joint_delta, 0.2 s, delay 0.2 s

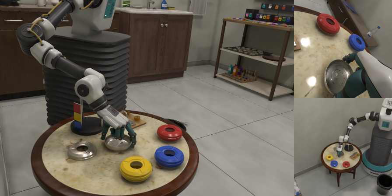R joints -6 59 95 57 -32 0, 438 -511 527, 2 0 -100, 100 8 2, 96, tips 15 -13 123, 24 106 124, 6 106 126, -10 40 65, -22 40 58. Torso joints 138. Base. Camera 791 -1237 1030, -30 87 -38, 93 35 6

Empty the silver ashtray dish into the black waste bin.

R489516511499506519500t500500500i500500500m500500500r500500501l501500502 B500500500
